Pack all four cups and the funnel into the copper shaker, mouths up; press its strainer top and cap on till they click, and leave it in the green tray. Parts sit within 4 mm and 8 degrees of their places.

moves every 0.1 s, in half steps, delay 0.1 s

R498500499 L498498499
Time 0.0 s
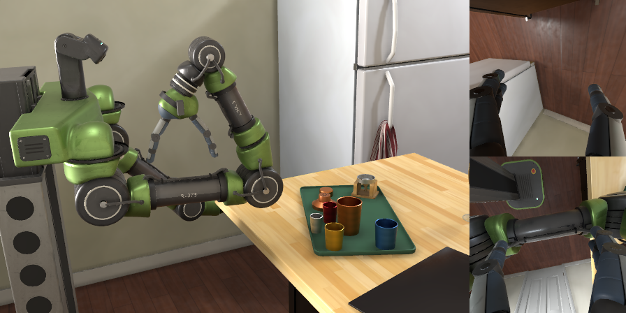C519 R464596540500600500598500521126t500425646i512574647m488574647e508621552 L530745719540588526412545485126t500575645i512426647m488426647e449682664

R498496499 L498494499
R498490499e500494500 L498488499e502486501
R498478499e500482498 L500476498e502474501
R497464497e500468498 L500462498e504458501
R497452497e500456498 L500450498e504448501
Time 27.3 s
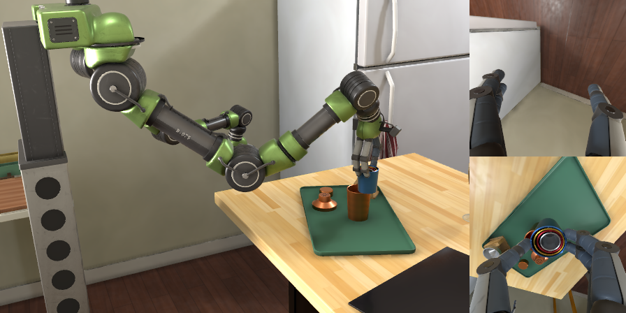C519 R583625583500600499439499421049t500467645i512532646m488533646e499616566 L503690776535588532416545470126t500575645i512426647m488426647e432628707

R486508559
R492510533
R495506514
hold
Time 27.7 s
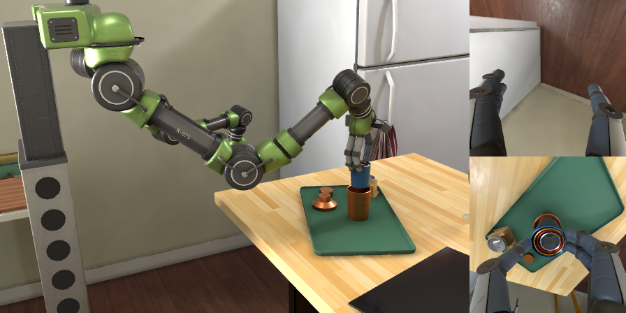C519 R581626593500600499439499421049t500467645i512532646m488533646e498617572 L503690776535588532416545470126t500575645i512426647m488426647e432628707

hold
hold
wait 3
R498512499500500502500
R498528499
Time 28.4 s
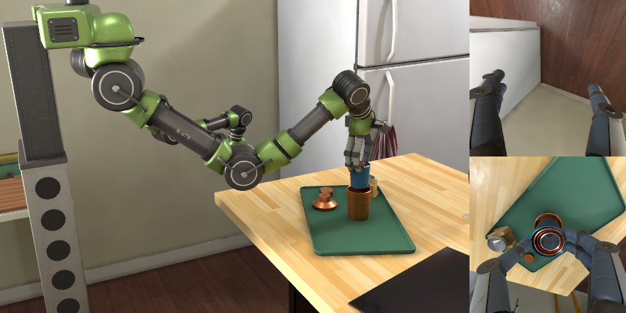C519 R581626593500600499439499421049t500467645i512532646m488533646e498618572 L503690776535588532416545470126t500575645i512426647m488426647e432628707

R496548499
R498558499
R498558499
R498554499t500508499i500493499m500493499
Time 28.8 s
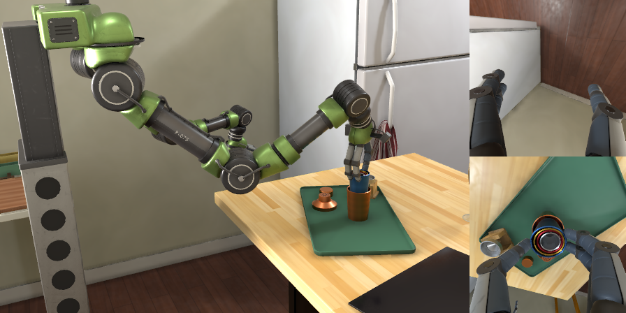C519 R581634593499600499439499421049t500467645i512532646m488533646e496620572 L503690776535588532416545470126t500575645i512426647m488426647e432628707

R498538499t500503500i500498500m500498500
R496526499t500499500i500501500m500501500
Rt500498500i500502500m500502500
Rt500497500i500503500m500503500
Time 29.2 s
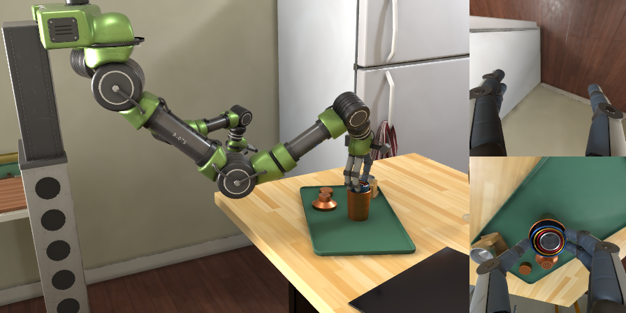C519 R581641593499600499439499421050t500466645i512533647m488534647e493623572 L503690776535588532416545470126t500575645i512426647m488426647e432628707

Rt500496500i500504500m500504500
Ri500504500
hold
hold
hold
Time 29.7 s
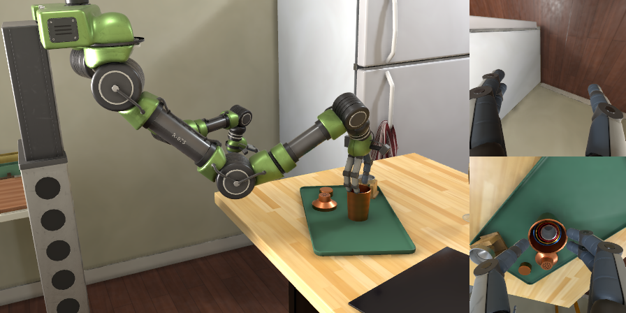C519 R581641593499600499439499421059t500461645i512538647m488538647e493623572 L503690776535588532416545470126t500575645i512426647m488426647e432628707

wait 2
R501494506
R506486517t500499500
R515482542
R524482572
R534486601502500500500
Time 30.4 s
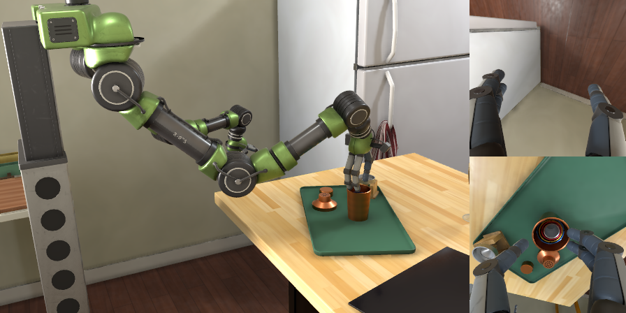C519 R582640595499600499439499421060t500461645i512538647m488538647e494622573 L503690776535588532416545470126t500575645i512426647m488426647e432628707

R541490624
R546498633501500498500
R546504635
R543516623
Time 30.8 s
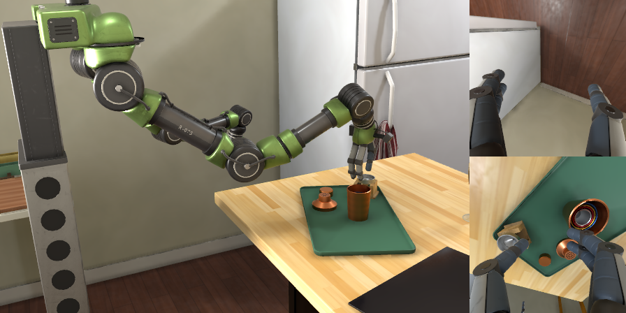C519 R587638610499600500439499421060t500460645i512538647m488538647e499614581 L503690776535588532416545470126t500575645i512426647m488426647e432628707

R537528606
R526536578
R516536546
R505528521
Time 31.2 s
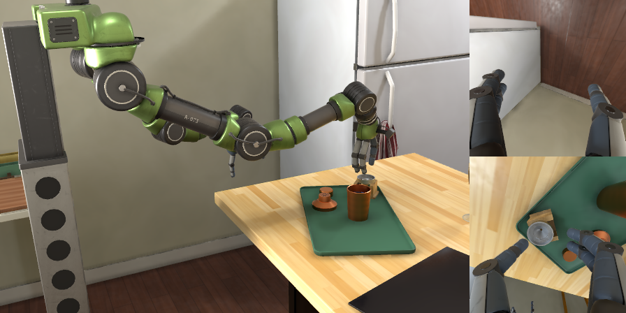C519 R594641630499600500439499421060t500460645i512538647m488538647e504603591 L503690776535588532416545470126t500575645i512426647m488426647e432628707

hold
hold
hold
hold
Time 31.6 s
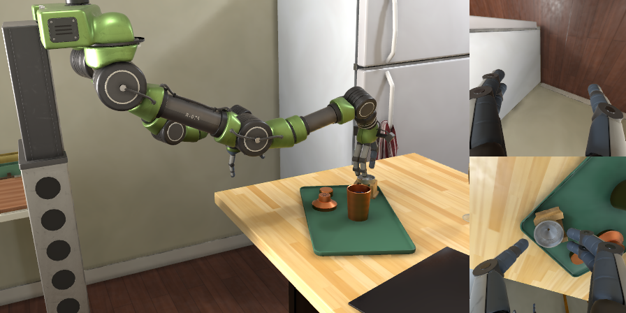C519 R596646635500600500439500421060t500460645i512538647m488538647e504602592 L503690776535588532416545470126t500575645i512426647m488426647e432628707

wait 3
R497510497
R497522497
R497532497
R497532497t500504500i500496500m500496500
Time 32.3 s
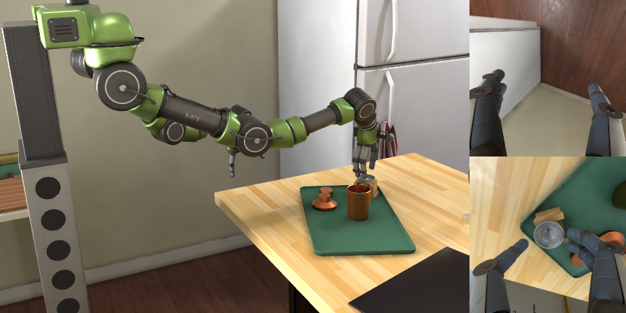C519 R596647635500600500439500421060t500460645i512538647m488538647e504602592 L503690776535588532416545470126t500575645i512426647m488426647e432628707

R497524497t500505500i500495500m500495500
R497516497i500495500m500495500
Rt500505500i500495500m500495500
Rt500505500i500495500m500495500
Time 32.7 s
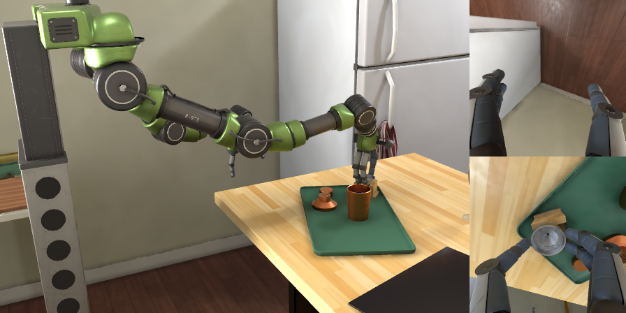C519 R596652634500600500439500421053t500464645i512534647m488534647e503603592 L503690776535588532416545470126t500575645i512426647m488426647e432628707

Rt500499500i500495500m500499500
Rt500503500i500497500m500497500
Rt500508499i500495499m500494499
Rt500513497i500493498m500491498
R498490499
R498472499t500512498i500491498m500490498
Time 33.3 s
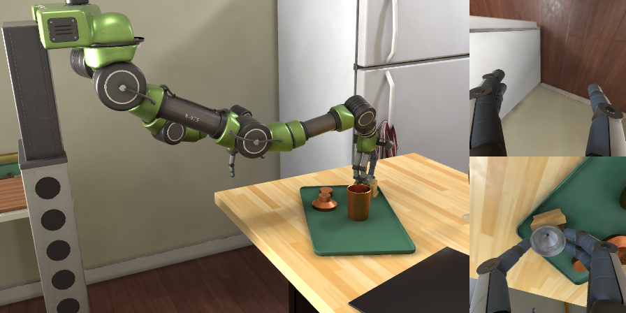C519 R596652634500600500439500421049t500466645i512532647m488533647e503603592 L503690776535588532416545470126t500575645i512426647m488426647e432628707

R497444495502496500500t500511498i500490498
R493412489502492500500
R485398467500486500500
R474398436500482500500
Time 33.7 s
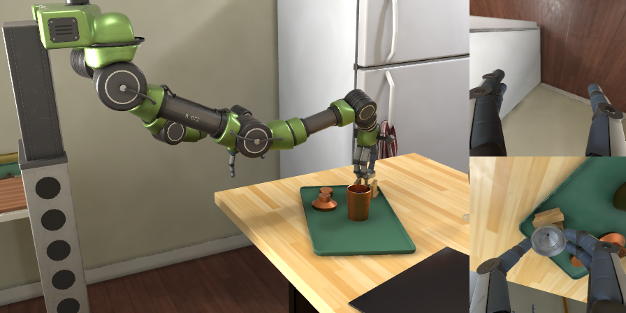C519 R596646634500600500440500420048t500467645i512532646m488533647e504602592 L503690776535588532416545470126t500575645i512426647m488426647e432628707

R464418406500480500500
R456440381500480500500
R450462368500478500500
R449478362499478502500
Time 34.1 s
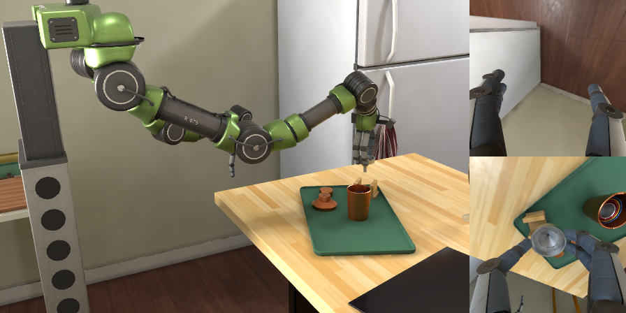C519 R592632625501600500447501415048t500467645i512532646m488533647e503606585 L503690776535588532416545470126t500575645i512426647m488426647e432628707

R451488370499480502500
R456496383499482502500
R464502408
R474510436500492502500
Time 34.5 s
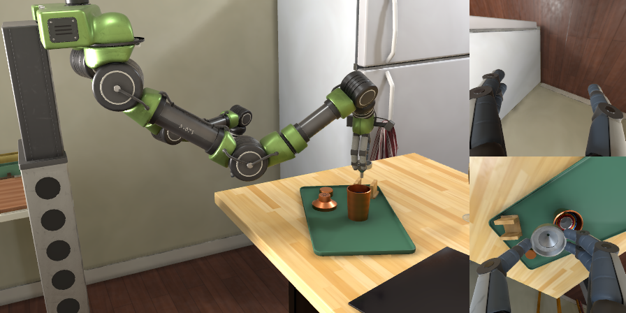C519 R584629601501600500459500409048t500467645i512532646m488533647e500614575 L503690776535588532416545470126t500575645i512426647m488426647e432628707

R485512465
R492510484
hold
hold
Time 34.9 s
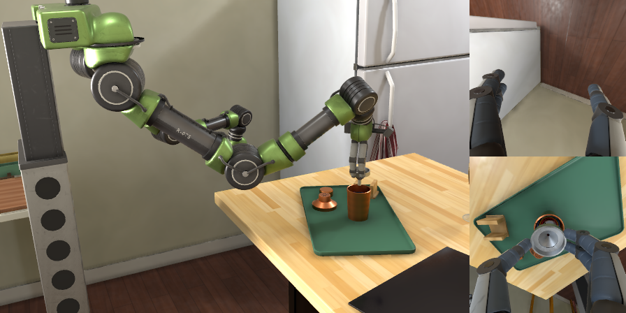C519 R581630593500600500462500408048t500467645i512532646m488533647e499616571 L503690776535588532416545470126t500575645i512426647m488426647e432628707

hold
hold
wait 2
R498514499
R498532499500500498500
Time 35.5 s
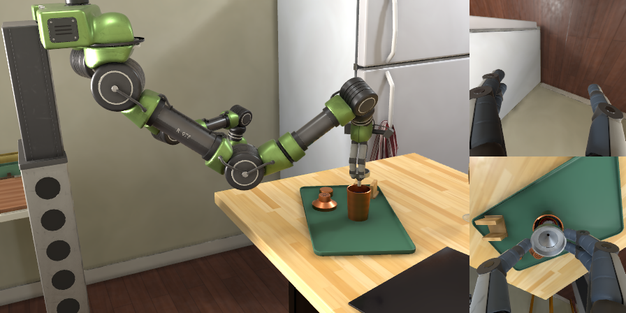C519 R581631593500600500462500408048t500467645i512532646m488533647e499617570 L503690776535588532416545470126t500575645i512426647m488426647e432628707

R498548499
R498552499t500508499i500493499m500492499
R498544499t500503500i500498500m500497500
R498532499t500499500i500501500m500501500
